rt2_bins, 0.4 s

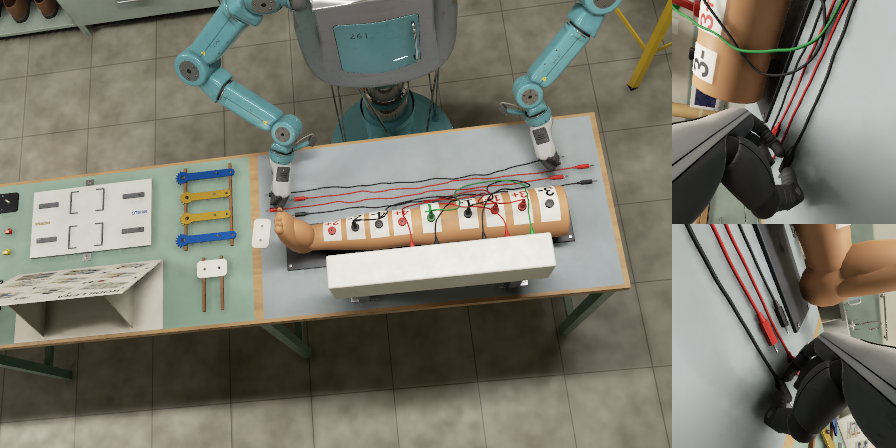R 353 -337 0, 0 -46 -89, 100 -1 0, 8, tips 18 31 106, 18 64 108, 6 44 74. L 343 424 6, 1 45 -89, -100 2 0, 8, tips 17 -30 106, 18 -64 107, 7 -43 74. Base. Camera 1070 14 1808, -32 -10 -94, 8 99 -13

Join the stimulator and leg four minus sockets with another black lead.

0 128 128 126 128 128 128 234 128 128 128 128 128 128 128 128 128 128 128 121 128 128 128 234 128 128 128 128 128 128 128 128 128 128 128 128
